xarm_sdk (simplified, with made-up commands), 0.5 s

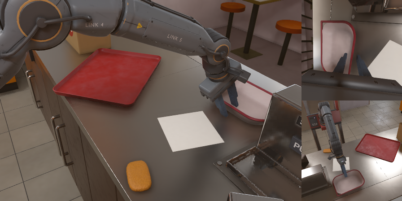R 911 8 32, 46 4 -89, -88 -9 -46, 38. Camera 332 -501 550, 40 72 -56, 88 -48 1
arm.set_servo_cartesian([910.7, 8.3, 32.0, -152.5, -0.1, -84.5])
arm.set_gripper_position(254)

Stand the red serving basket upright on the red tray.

arm.set_servo_cartesian([910.3, 7.5, 31.8, -152.5, -0.1, -84.5])
arm.set_gripper_position(1)
